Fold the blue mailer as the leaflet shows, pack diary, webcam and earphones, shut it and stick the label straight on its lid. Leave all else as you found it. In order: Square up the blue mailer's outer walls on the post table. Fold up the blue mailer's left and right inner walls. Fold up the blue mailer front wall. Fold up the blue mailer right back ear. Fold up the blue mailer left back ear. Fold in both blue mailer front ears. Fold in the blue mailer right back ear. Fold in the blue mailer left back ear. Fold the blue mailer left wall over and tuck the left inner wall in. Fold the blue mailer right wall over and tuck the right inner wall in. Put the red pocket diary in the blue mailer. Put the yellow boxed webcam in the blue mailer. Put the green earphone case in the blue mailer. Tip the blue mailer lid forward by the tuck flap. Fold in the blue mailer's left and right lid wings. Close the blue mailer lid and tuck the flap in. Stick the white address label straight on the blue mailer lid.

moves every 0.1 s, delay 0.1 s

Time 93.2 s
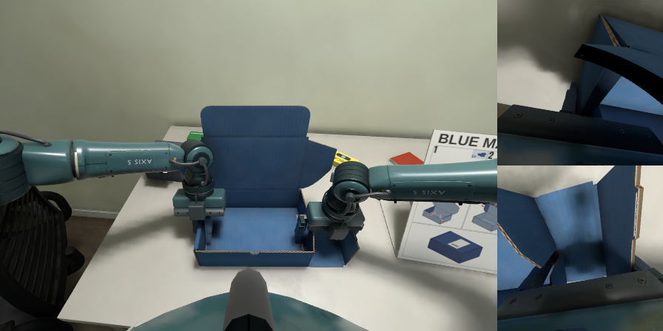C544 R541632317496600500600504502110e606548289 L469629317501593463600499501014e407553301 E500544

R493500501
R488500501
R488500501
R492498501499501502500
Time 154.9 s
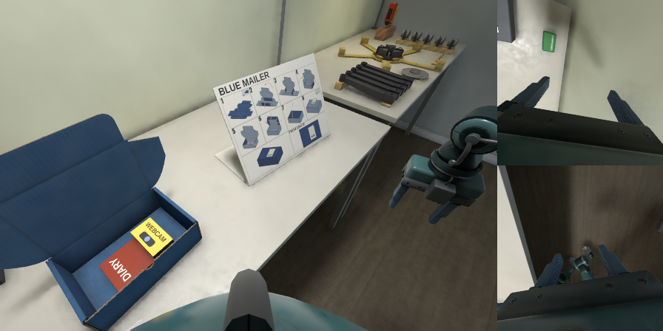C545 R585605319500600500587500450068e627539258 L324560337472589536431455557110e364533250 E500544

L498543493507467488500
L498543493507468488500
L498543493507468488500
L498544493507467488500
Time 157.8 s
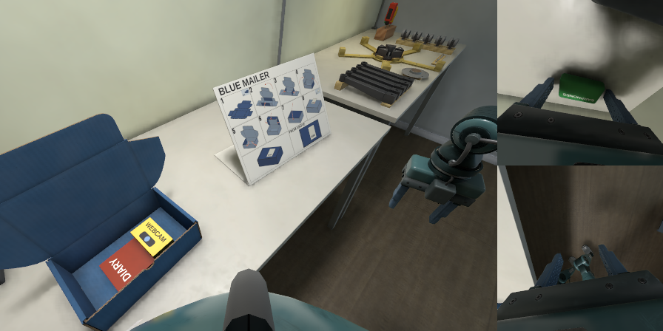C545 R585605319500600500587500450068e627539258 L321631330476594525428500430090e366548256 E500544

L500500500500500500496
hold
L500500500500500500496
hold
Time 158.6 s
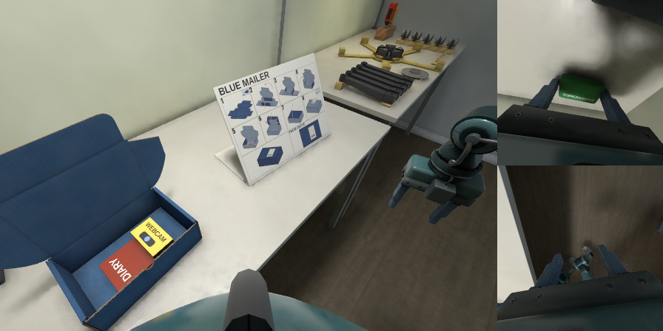C545 R585605320500600500587500450068e627539258 L321631330476594525428500430075e366548256 E500544

L500500500500500500496
hold
L500500500500500500496
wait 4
R500489500 L500486500
R500477500 L504472501499503500500
R500465500 L518465503497514501500
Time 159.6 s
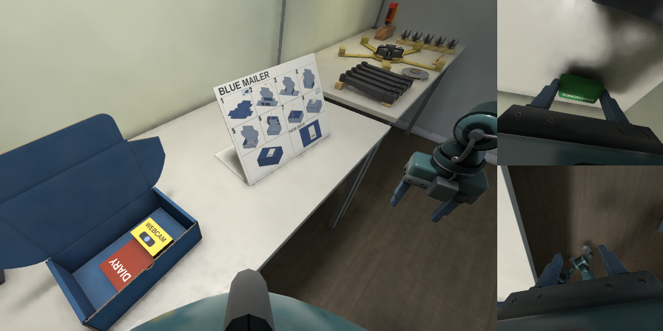C545 R585602319500600500587500450068e627539257 L321627330477594525428500431074e366547255 E500544

R500457499 L534465506496526502500
R500452500 L543468508495532503500
R500453500 L546472508494534503500
R500462500 L547474509493536502500
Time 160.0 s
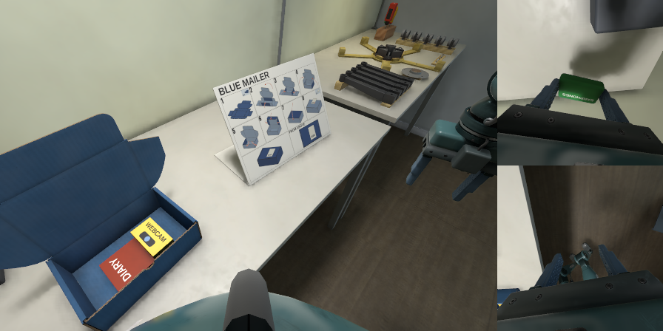C545 R585583320500600500587500450068e627536257 L336612333483595526407493464074e363542248 E500544

R500474500 L546475508493536502500
R500487500 L547475508494535502500
R500496500 L547475507494535502500
Re500500499 L546475507493535503500e503493514
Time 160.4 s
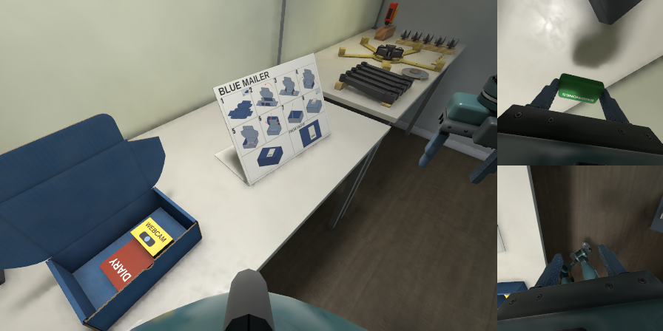C545 R585573319500600500587500450068e627533258 L357601336493597523402489519074e363540248 E500544

L546474507493536503500
L546474507494536502500
L545475507494535502500
L545475507493535503500
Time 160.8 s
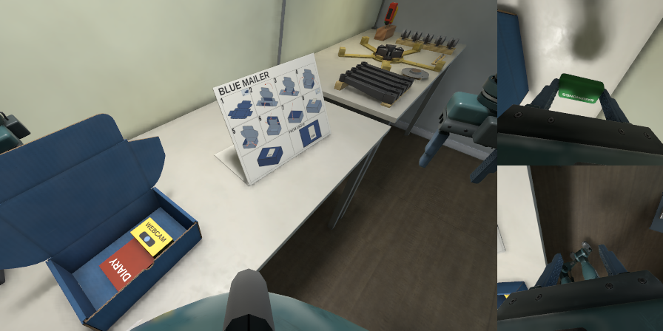C545 R585573319500600500587500450068e626533258 L377590339500599515428489568074e365537255 E500544

L544475507493535503500
L544474507494535502500
L543475506494534502500e517486529
L534480505495527502500
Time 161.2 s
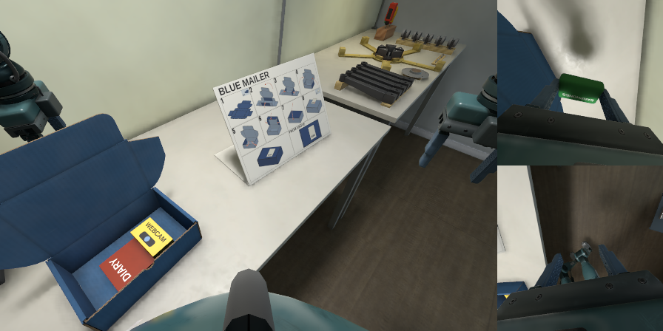C545 R585573319500600500587500450068e626533258 L395580342501600506468495595074e371534268 E500544

L524486504496519502500
L512493502498510500500
L503498501500503500500
hold
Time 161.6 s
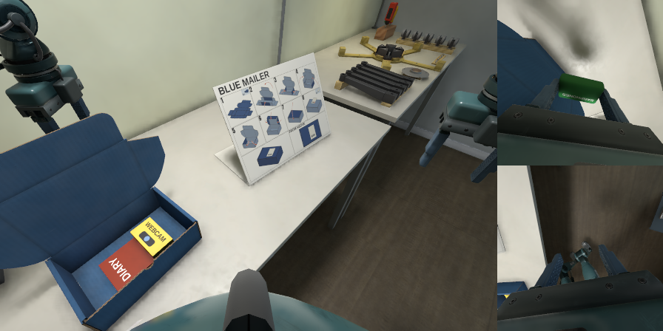C545 R585573319500600500587500450068e626533258 L406573344500600500499500600074e376529276 E500544

hold
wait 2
B500500502
B501498510
B502497520
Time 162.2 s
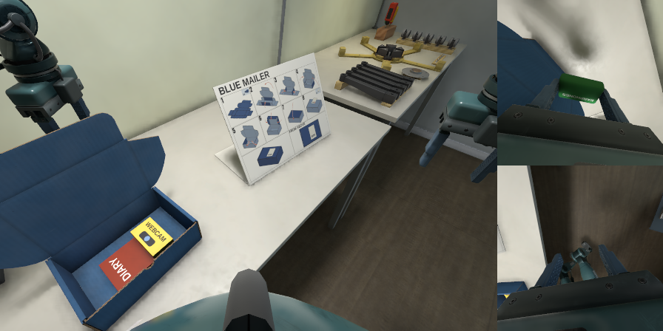C545 R585573319500600500587500450068e626533258 L406573344500600500499500600074e376529276 E500544

B504495531
L500500500 B505494541
B505493550
B506492557
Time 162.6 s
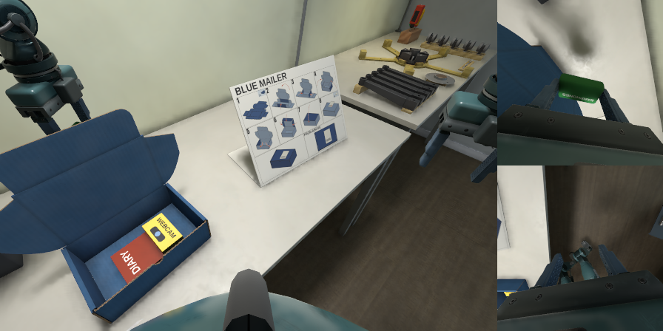C545 R585573319500600500587500450068e626533261 L406573344500600500499500600074e375529274 E500544

B507490564
B508489569
B509489573
B509489576
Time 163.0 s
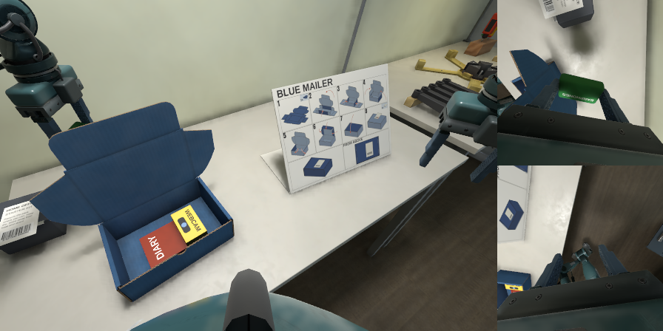C545 R585573319500600500587500450068e626533262 L407573344500600500499500600074e375529273 E500544

B509489578
B509489578
B509489575
B508490573
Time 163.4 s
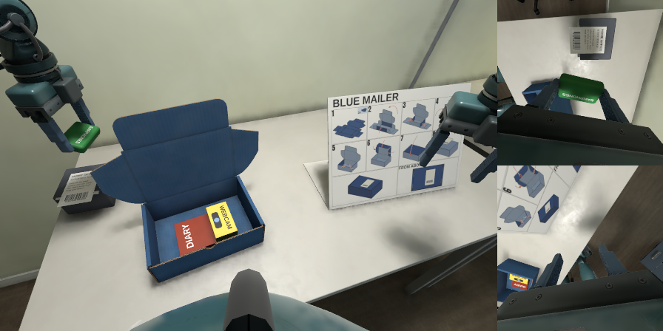C545 R585573319500600500587500450068e626533263 L406573344500600500499500600074e375529273 E500544

B508491568
B507491562
B506491555
B505493546
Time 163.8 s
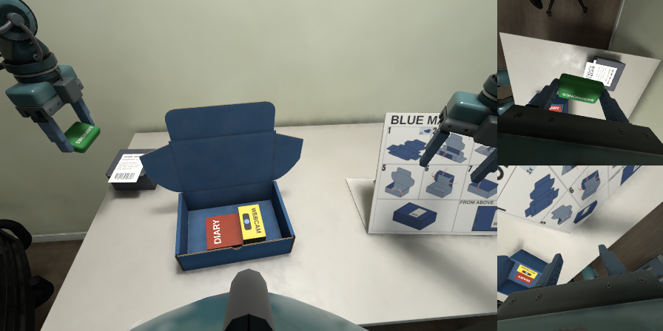C545 R585573319500600499587500450068e627533258 L407573344500600500499500600074e376529276 E500544

B504495538
B503496528
B502497518
hold
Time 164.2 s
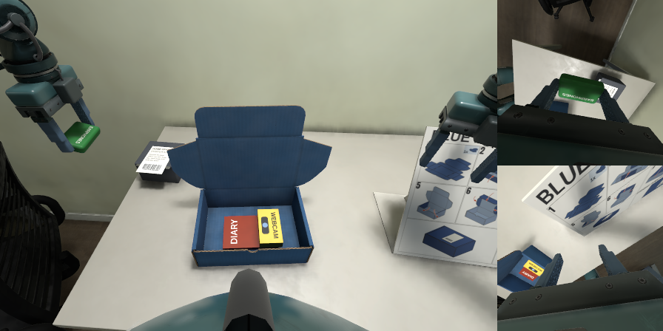C545 R585573319500600499587500450068e627533258 L407573344500600500499500600074e376529276 E500544

hold
hold
hold
hold
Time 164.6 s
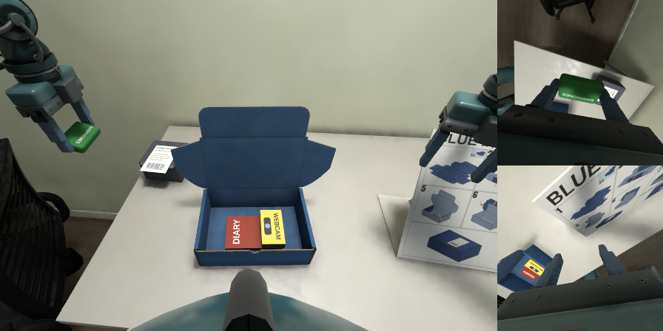C545 R585573319500600500587500450068e626533258 L407573344500600500499500600074e376529276 E500544

L510509497502500499500
L521519494504500498500
L531528491506500497500
L541532487507500495500
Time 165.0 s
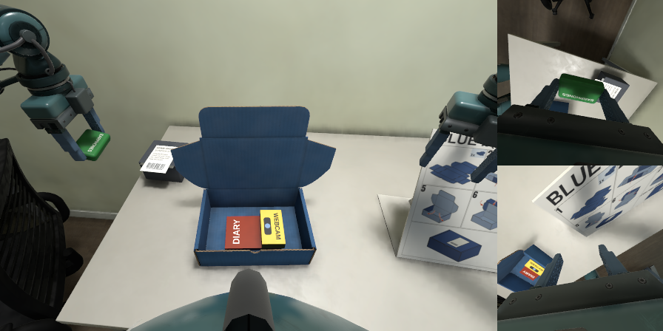C545 R585573319500600500587500450068e626533258 L411577343501600503499497600074e375531275 E500544

L548528480505501494500
L551519474502500494500
L552508470497500493500
L553501467494501493500e508498512
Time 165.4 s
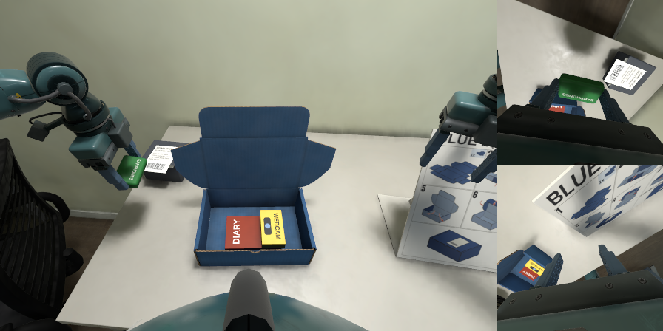C545 R585573319500600500587500450068e626533258 L434589333510599510498490599074e374536274 E500544

L553500468493500493500
L554502472494500493500
L556510481495501492500
L555518490497500492500
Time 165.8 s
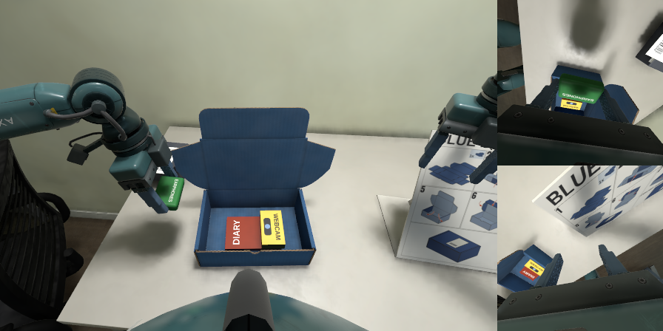C545 R585573319500600500587500450068e627533258 L459591320520598501498499600074e380537282 E500544

L554526499499500492500e528513526
L551529506501500492500
L540524508502500494500
L528517506501500495500
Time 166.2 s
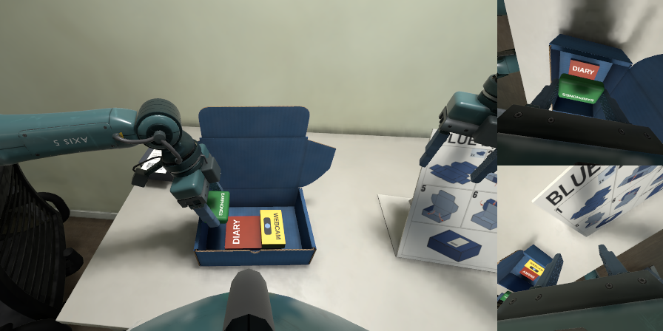C545 R585573319500600500587500450068e626533258 L482601320531595499498501600074e392542293 E500544

L514509504
L504503502
hold
hold
L500507501
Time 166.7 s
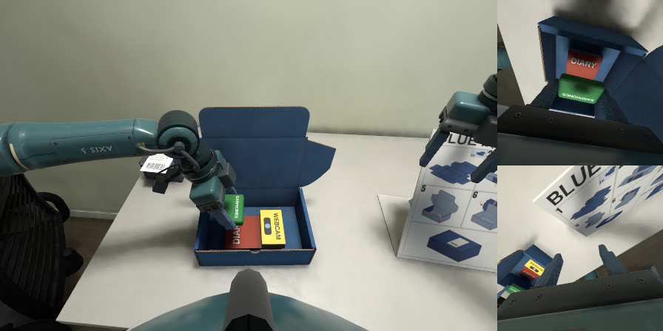C545 R585573319500600500587500450068e626533258 L487605321534594500498500600074e397546297 E500544

L501516501
L501525501
L501531501
L501532501
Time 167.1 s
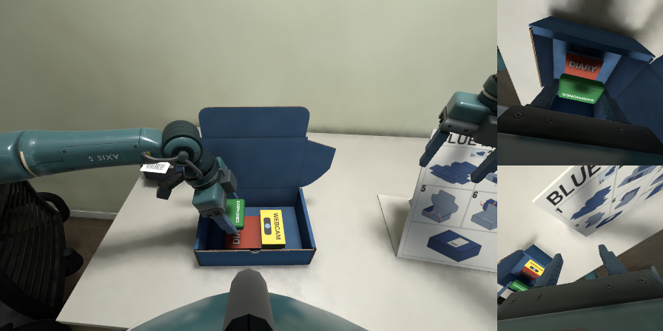C545 R585573319500600500587500450068e626533258 L488610322534594500498500600074e398550297 E500544

L500529500
L500522500
L500515500
L500510501
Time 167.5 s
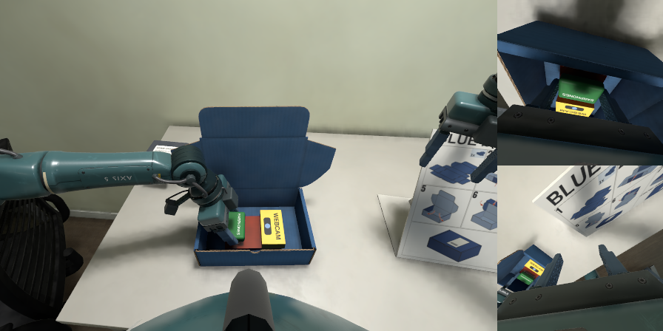C545 R585573319500600500587500450068e626533258 L488623322534594500498501600074e400556296 E500544

L500506500
L500503500
L500501500
hold
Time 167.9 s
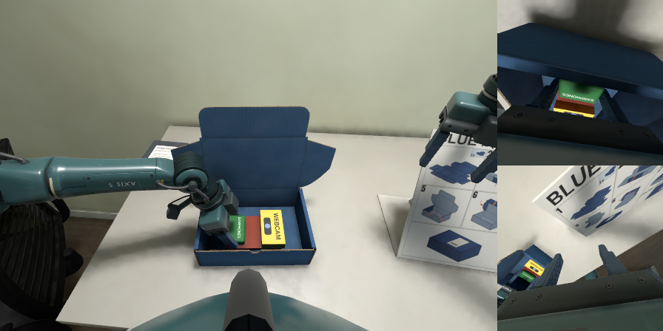C545 R585573319500600500587500450068e626533258 L488627322534594500498500600074e400557296 E500544

hold
L500499500501500500514
hold
hold
L500499500
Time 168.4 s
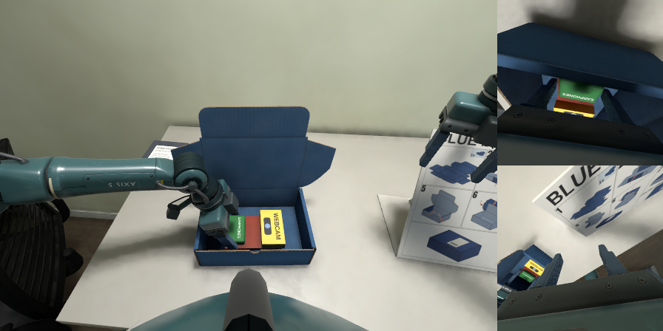C545 R585573319500600500587500450068e626533258 L488627322534594501498500600088e400557296 E500544

hold
hold
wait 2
R498495500497510502482 L500487500500500500460
R495490499494522505500 L500472500500500500460
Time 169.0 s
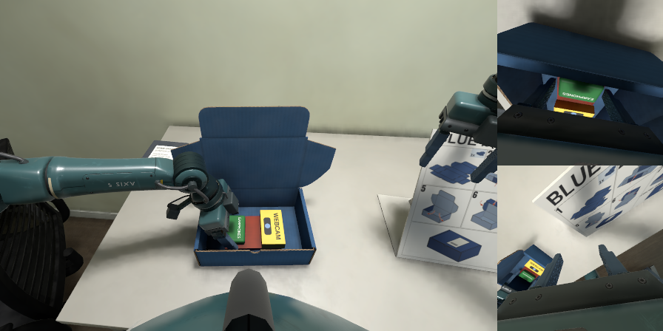C545 R585573319500600500587500450068e626533258 L488627322534594501498500600088e400557296 E500544

R492484499490533507500 L498457499500502500460e495477502
R490480499487542508500 L497449496501508501460e494471502
R488478500485546508500 L490458490504524503460
R488479501483546507500 L482474484506540505460
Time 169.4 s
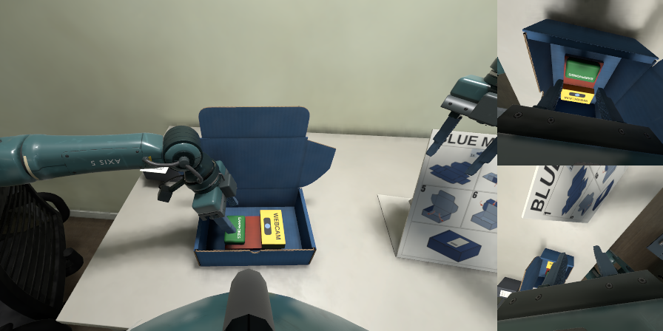C545 R582566319487598488554497416050e625531262 L487609321534594500504499600057e398548297 E500544

R487479502482546506500 L478481484507547504460
R486480503480545506500e496493507 L476483487507548503461
R484482505478544505500e496493506 L470482495507548501500
R483484507477544504500e496495507 L464482504507547498500
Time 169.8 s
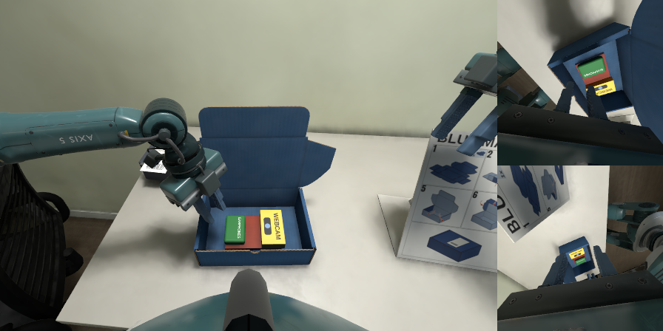C545 R576557320465591478489473404050e623529265 L478599315525596491565491576021e393542294 E500544

R481487509475543504500e497497505 L458484518508540495500
R480488510473542504500 L454486529510532493500
R479491512471541503500 L452489534512524492500
R477493514471540503500 L455492534512516492500
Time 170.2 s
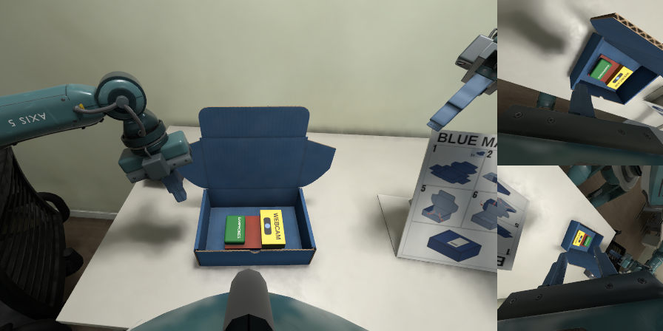C545 R568550324444579475440441447050e621527268 L460591322525596489595478523000e383540286 E500544

R475496515469539503500 L463494528511509493500
R474500516467537504500 L473496519508505495500
R472503517466535504500 L486498510504503498500
R471506518464534505500e496501507 L496499503
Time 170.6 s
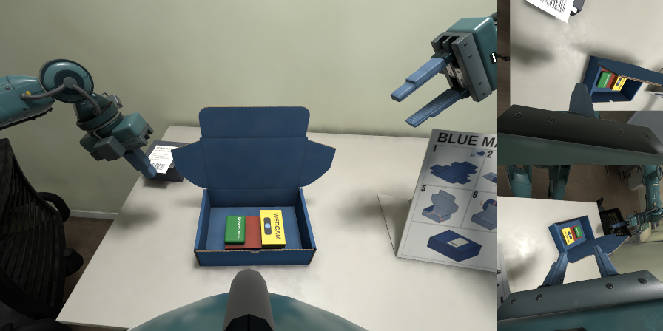C545 R557548330426565480432429520050e620528271 L443589333534594499594466503000e376541276 E500544

R470509518463533505500e496502507 L500500500
R469510518462531506500e495503509
R469512518460529507500e494504510
R470513518461527507500e494506510
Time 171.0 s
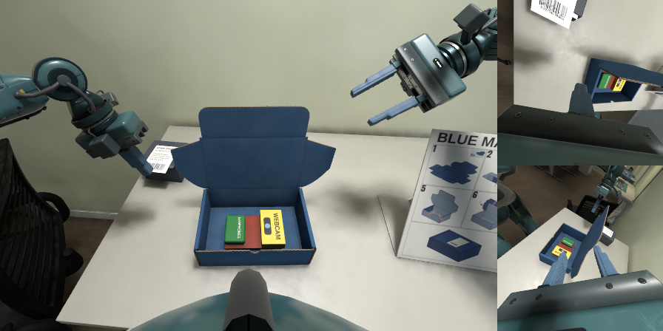C545 R543552338414549488463456582050e618529275 L442588334534594500594466502000e375541276 E500544

R476512514468521506500e495505508
R482509510477515505500e496503506
R491504505488508503500
L500500500
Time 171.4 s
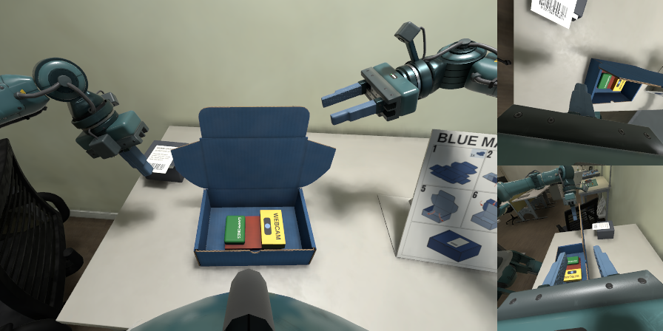C545 R532557345407537496496500600050e615531278 L442588334534594500594466502000e375541276 E500544

R501500500500500500500
hold
R499500500
R494502500499500500500
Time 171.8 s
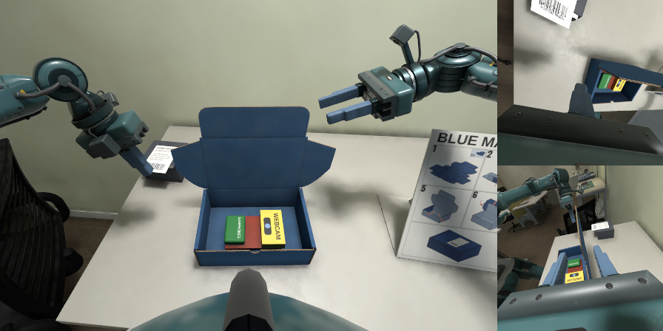C545 R532557345407536497498504600050e615531279 L442588334534594500594466502000e375541276 E500544

R488505500
R480508500499500500500
R476510500
R478509500
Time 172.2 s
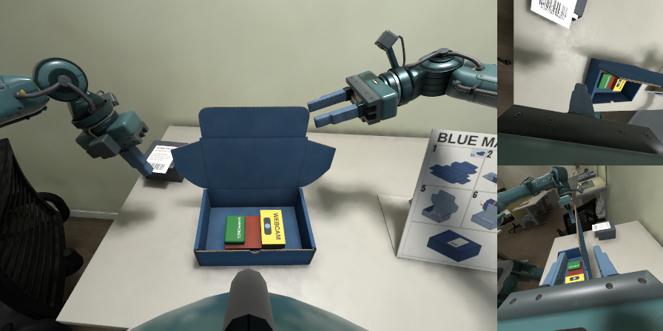C545 R525560345407535497498505600050e614532281 L442588334534594500594466502000e375541276 E500544

R485506500
R492502500
hold
R500500499
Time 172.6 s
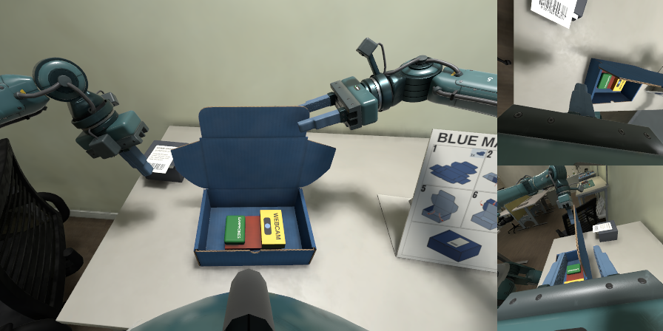C545 R519562345407535497498505600050e611533284 L442588334534594500594466502000e375541276 E500544

hold
R501500500500500500460
R500500500500500500460
R500500500500500500460
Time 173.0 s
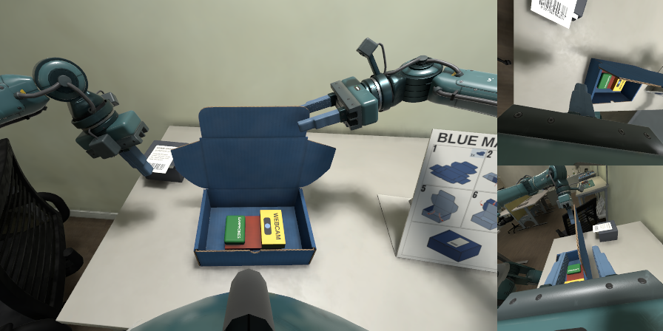C545 R519562345407535497498505600041e611533284 L442588334534594500594466502000e375541276 E500544

R500500500500500500463
hold
hold
hold
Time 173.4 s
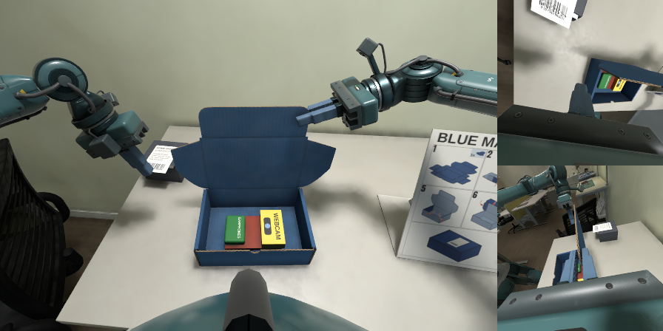C545 R519562345407535497498505600009e611533284 L442588334534594500594466502000e375541276 E500544

hold
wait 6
R500500500501500500500
R500500497507500500500
R500501493517501500500
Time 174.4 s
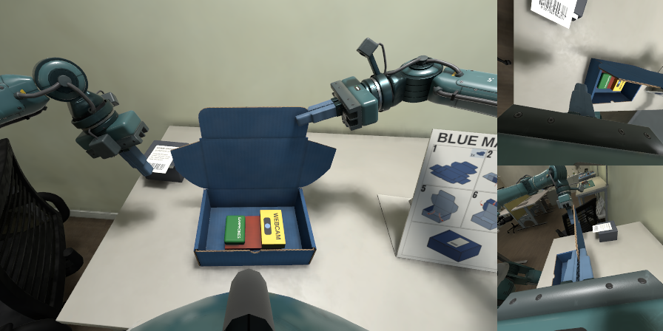C545 R519562345407535497498503600002e611533283 L442588334534594500594466502000e375541276 E500544

R500503487531501500500
R500506481544500500500
R501510477550500500500
R501512476551500501500
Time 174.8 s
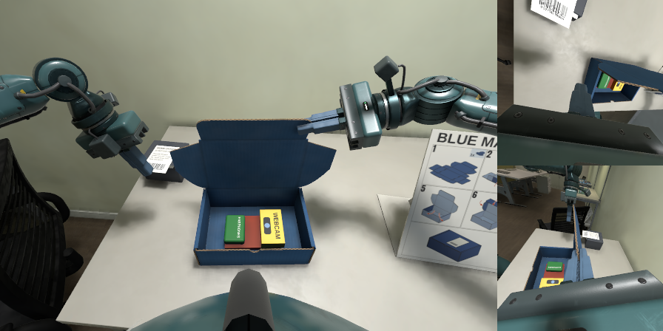C545 R519563338406531516499452588002e619536275 L442588334534594500594466502000e375541276 E500544

R501513481545500501500
R500513487537500500500
R500512490533500500500
R500512490533500500500
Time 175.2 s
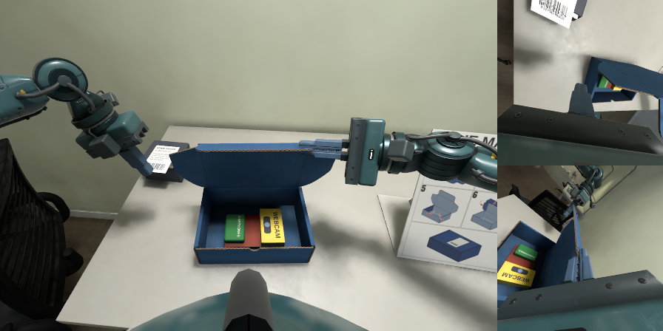C545 R520568330406515531500409542002e625548261 L442588334534594500594466502000e375541276 E500544

R500512491533500500500
R500513493533500500500
R500513493534500501500
R499515494541500501500
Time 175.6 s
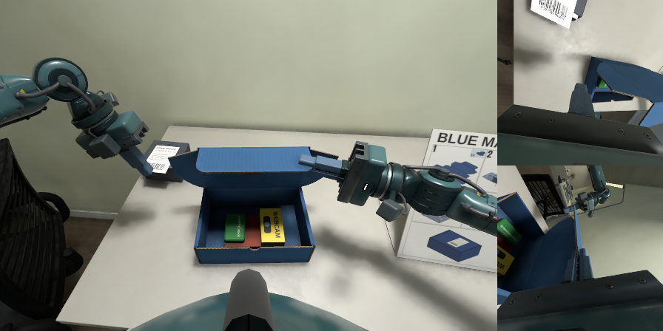C545 R520574326406498534500400495002e624562254 L442588334534594500594466502000e375541276 E500544

R499518494547500501500e480547487
R500518484534500501500e486531484
R500515472514501500500
R500513466498501500500
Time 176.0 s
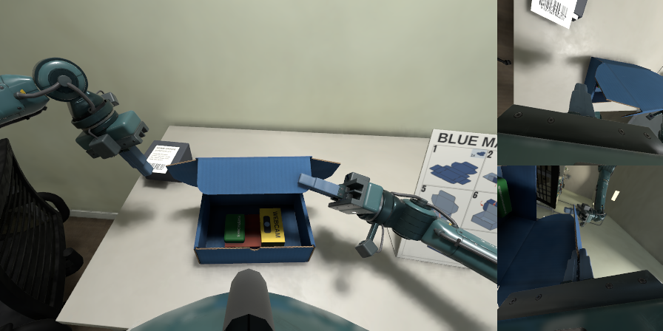C545 R520581320406480529501416445002e618579247 L442589334534594500594466502000e375541275 E500544

R499512468488499500500
R499500484477499500500
R499484503467499500500
R500476513463499499500
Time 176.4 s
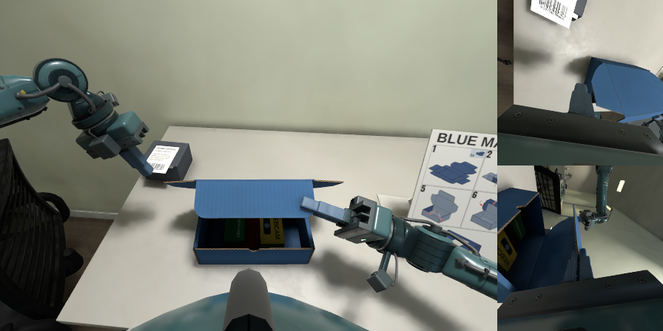C545 R520584310407486533500408462002e622574239 L442589334534594500594466502000e375541276 E500544

R501479515467499499500
R501483515472499500500
R501485516474500500500e502479517
R501488514479500500500e500487513
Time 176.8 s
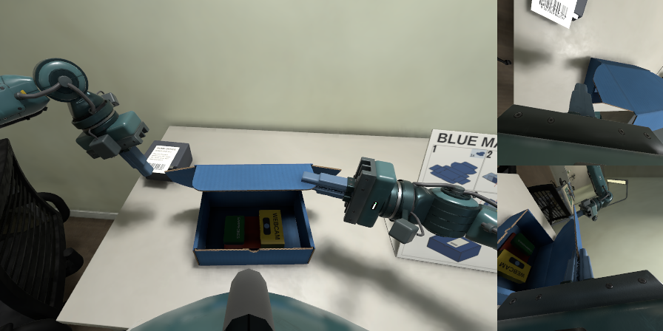C545 R520574317406506534500401516002e627558248 L442589334534594500594466502000e375541276 E500544

R501494507489500500500e500494506
R500498502
R500500500499500500500
hold
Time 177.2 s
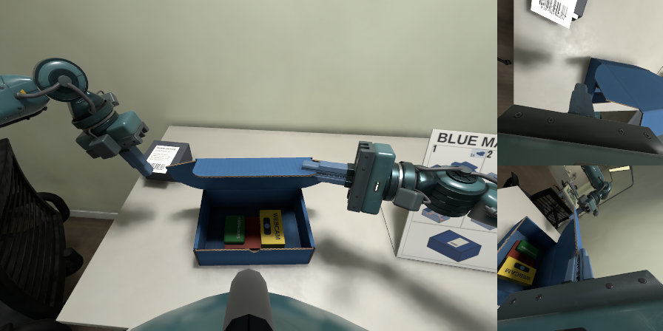C545 R520572320406511533499405530002e627555252 L442589334534594500594466502000e375541276 E500544

hold
R501500499500500500520 L502500501
R503500498 L504499502
R514498495 L503499502
R525496493502500499500
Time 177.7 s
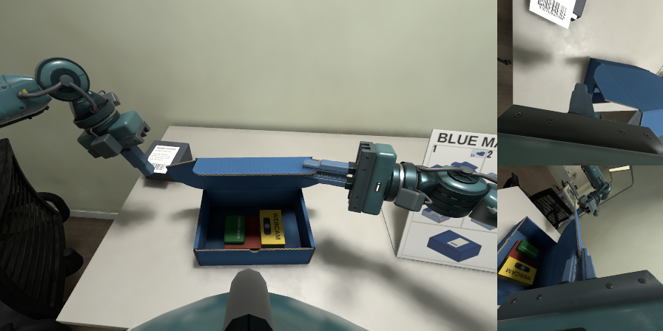C545 R520571320406511533499405531012e627554251 L443588335534594500594466502000e376541276 E500544

R532494500513498495500
R531494512526495490500
R520495526536494486500
R508496535542493482500
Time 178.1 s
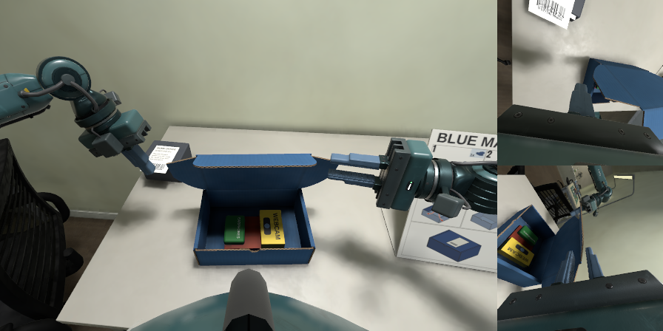C545 R532570319406512533493402517022e630549244 L443588335534594500594466502000e376541277 E500544

R502497537544491480500
R500499535543490478500
R498500533542489477500
R498501530541488477500
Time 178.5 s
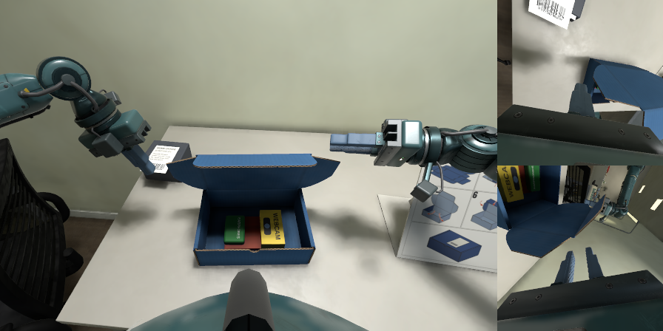C545 R535568334406518530469417454022e625557255 L443588335534594500594466502000e376541277 E500544

R498504524540486476500e487504527
R498506519538483475500e488499525
R499507514536480474500
R501510509535478474500
